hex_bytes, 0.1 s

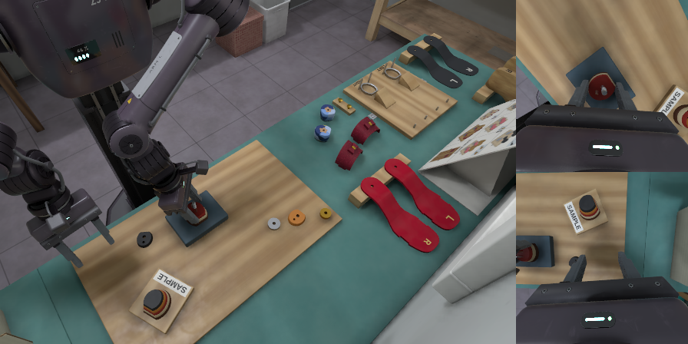R -325 652 272, 26 93 -25, -71 0 -71, 60. L -143 728 413, 31 95 0, -1 0 -100, 50. Base. Camera 796, 2 81 59, 100 -2 0

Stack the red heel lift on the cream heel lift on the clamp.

80080080080080080074D800800800800800800701800800800
